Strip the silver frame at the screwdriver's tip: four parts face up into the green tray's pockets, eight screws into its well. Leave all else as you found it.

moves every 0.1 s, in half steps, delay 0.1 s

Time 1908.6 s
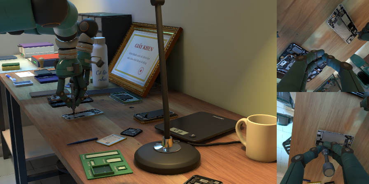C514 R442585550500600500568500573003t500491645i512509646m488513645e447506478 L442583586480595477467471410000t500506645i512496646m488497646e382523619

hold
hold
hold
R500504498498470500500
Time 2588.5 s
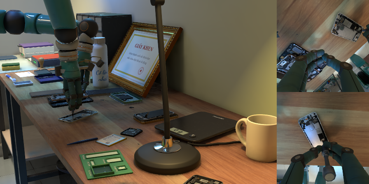C514 R443586545500600500555500416003t500491645i512509646m488513645e438479488 L442583586480595477467471410000t500506645i512496646m488497646e382522619

R498504498498416500500e509514490
R498504498498404500500
R498504498498398500500
R497504496500398500500e510518486
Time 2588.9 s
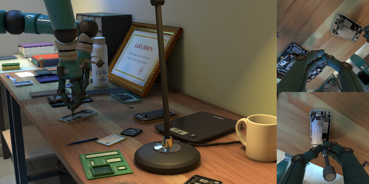C514 R442586545500600500589500455003t500491645i512509646m488513645e439481486 L442583586480595477467471410000t500506645i512496646m488497646e382522619

R497504496500398500500
R497504496498396500500
R499504494498396500500e508516489
R501504494500404500500
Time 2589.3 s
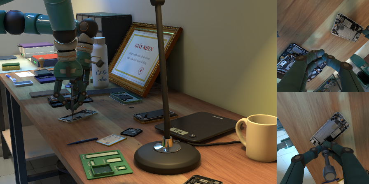C514 R442586545500600500596500528003t500491645i512509646m488513645e441485483 L442583586480595477467471410000t500506645i512496646m488497646e382523619

R499504496500440500500
R500504498498476500500
hold
hold
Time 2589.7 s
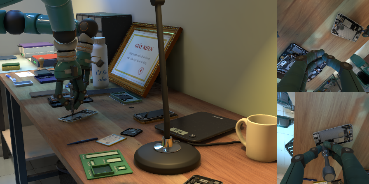C514 R442586544500600500573500568003t500491645i512509646m488513645e442487481 L442583586480595477467471410000t500506645i512496646m488497646e382523619

R500504498500500500500
hold
hold
hold
